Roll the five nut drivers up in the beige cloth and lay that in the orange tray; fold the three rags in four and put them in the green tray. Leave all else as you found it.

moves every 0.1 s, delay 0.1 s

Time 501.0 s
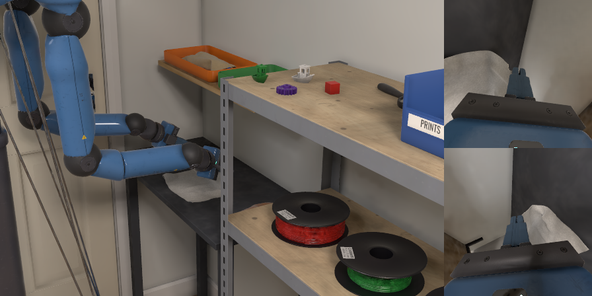C521 R498702716543550575476587456001e403657633 L468702768575550544543414526002e346657726

R488506493 L488506494
R492504496 L492504496
R496502498
hold
hold
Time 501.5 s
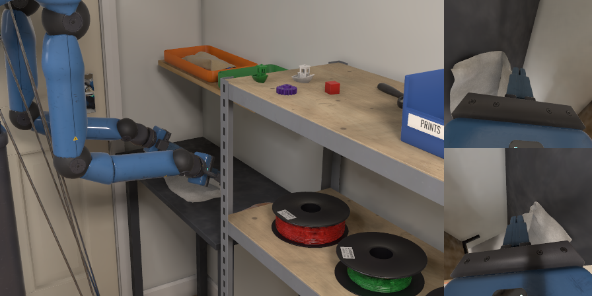C521 R493704714543550575476587456001e400657631 L463704765575550544543414526002e343657725

hold
hold
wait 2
R497502500 L497502499
R493504499 L493504498
R487507498 L488507497
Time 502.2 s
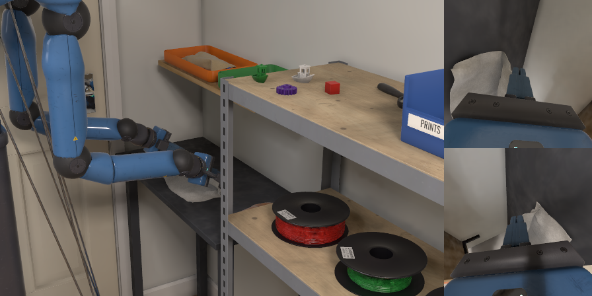C521 R492705714543550575475587456001e399657631 L462705765575550544543414526002e341657725

R483510498 L485509497
R482511497 L484511497
R483512497 L484512497
R485512497 L487512497
R486512497 L488513496
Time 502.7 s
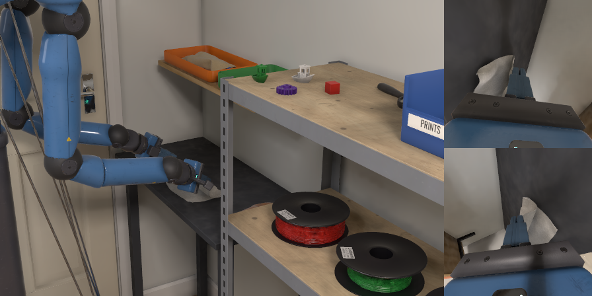C521 R483711712543550575476587456001e394656627 L454711764575550544543414526002e335656724

R487512497 L489512496
R488512496 L489511496
R489511495 L490511496
R491510495 L492510495
R494507496 L495507496
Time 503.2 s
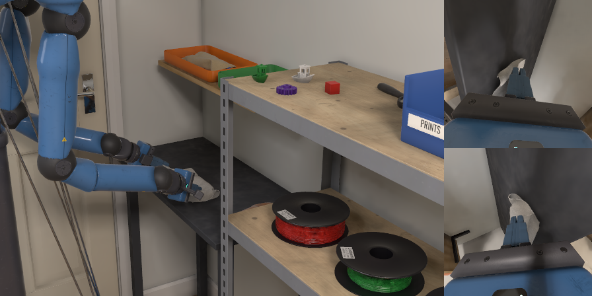C521 R477717710543550575476587456001e391656624 L448717761575550544543414526002e332655724

R496505498 L496505498
R498503499 L498503499
hold
hold
hold
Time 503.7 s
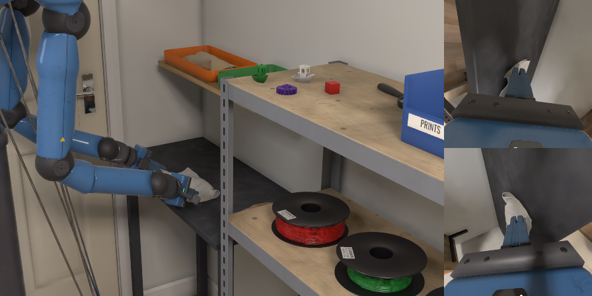C521 R475719709543550575476587456001e390656624 L447719760575550544543414526002e332655724

R499501499 L499501500
R499503499 L499503499
R499504499 L499504499
R500503500 L500503500
L500502500
R500500500
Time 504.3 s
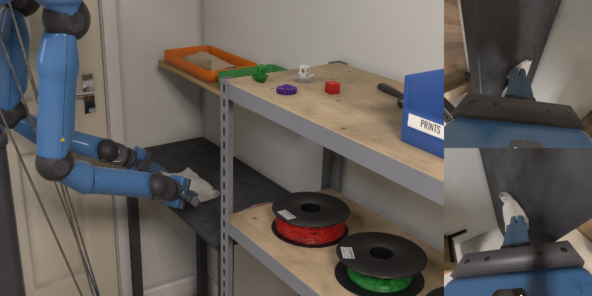C521 R475721709543550575476587456001e391656624 L446721760575550544543414526002e332655724

hold
hold
R500500500500500500516 L500500500500500500515
hold
hold
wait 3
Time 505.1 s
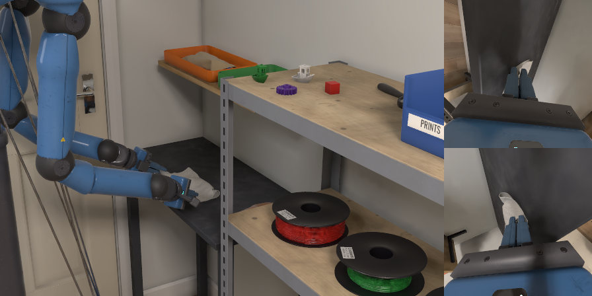C521 R475721709543550575475587456017e391656624 L446721760575550544543414526017e332655724

L499499500
R499499499
R498498498 L498498499
R498497496 L496497498
R497496494 L494497496
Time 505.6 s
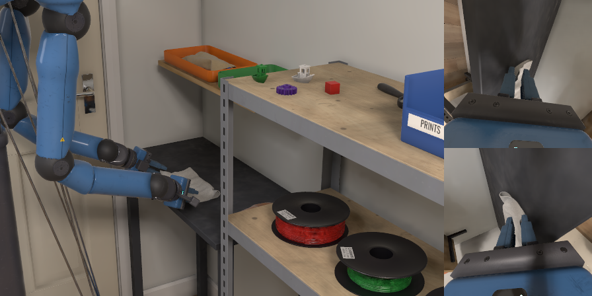C521 R474720708543550575476587456017e389656624 L446721760575550544543414526017e331655724

R495496492 L492496495
R494494491 L490494495
R493491488 L488492493
R494491489500500501500 L489491493
R496494495500501502500 L493493497500501500500
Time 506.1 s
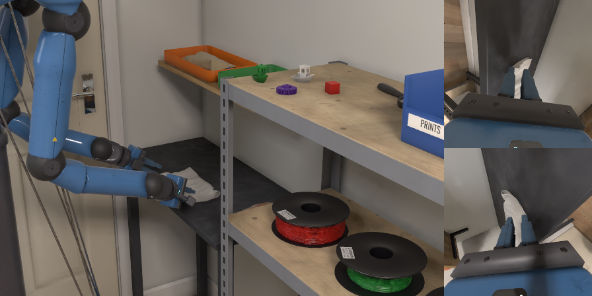C521 R471717703543550575475586456017e383654621 L440717757574551544544414526017e324653724

R498495499500503503500 L497495501499501501500
R499494501500506506500 L498493503498501503500
R498492502499508509500 L497491503497501504500
R496489502499510511500 L495489503496501504500
R496487502499511512500 L494488504496501504500
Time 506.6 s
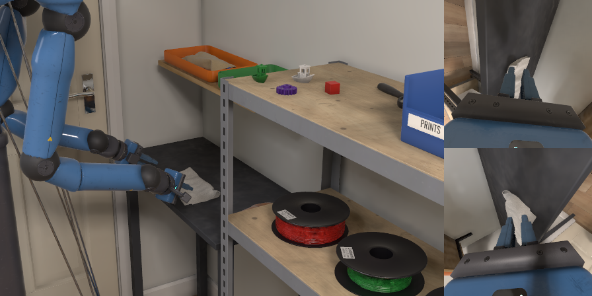C521 R470713703544556570461582459017e382653618 L438713757573556540548417528017e321652722

R496487502500511512500 L494487504496502504500
R496488502500512512500 L494488504496502504500
R496488502499512512500 L495488504496501505500
R497488503499512512500 L496488504496501505500
R498489504500512512500 L496488505496502504500
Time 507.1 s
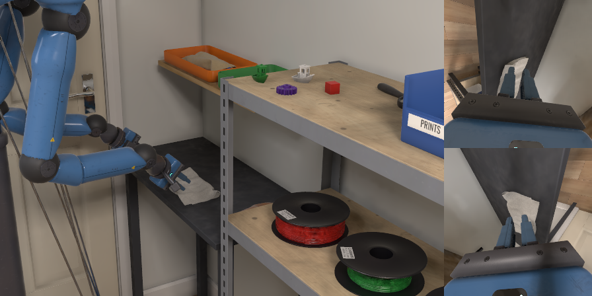C521 R468706704544567560436570469017e385653615 L435706760569564533556424533017e320652717

R498490506500513511500 L496489506496502504500
R499491508500514509500 L497490507496501504500
R499493509501514508500 L499490508496501503500
R500493510501514509500 L499490508495502503500
R500494510500515509500 L499490508495502503500
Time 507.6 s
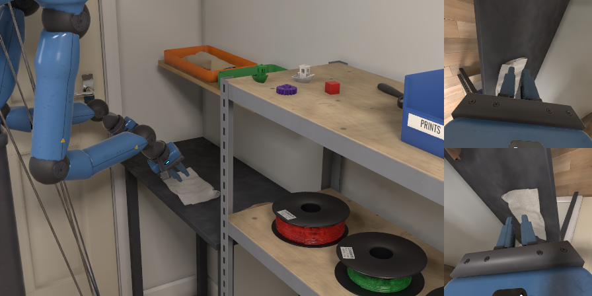C521 R467701708545575549418556489017e391655617 L433700763565571526562431537017e324653714

R500494510500515508500 L499490508495501504500
R499494510501514508500 L498490508495501504500
R499494510501514509500 L498490508495502503500
R499494510500514509500 L498490508495502503500
R499494511500514508500 L498491508495501504500
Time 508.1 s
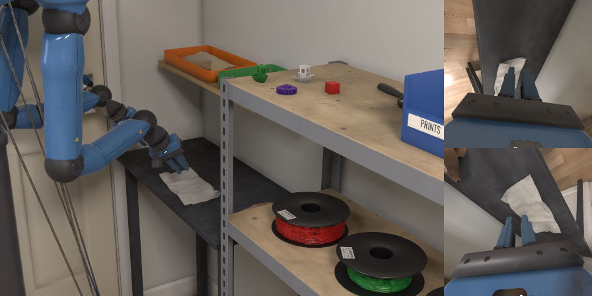C521 R467698713544582537410542514017e399657625 L433695768561578516567439541017e331654714

R499494510500514508500 L499490509496501504500
R499494510500514508500 L499490508495502504500
R499493510500514508500 L498490508495502503500
R498493511500514509500 L498490508495502503500
R498493510501514509500 L498491508495501504500
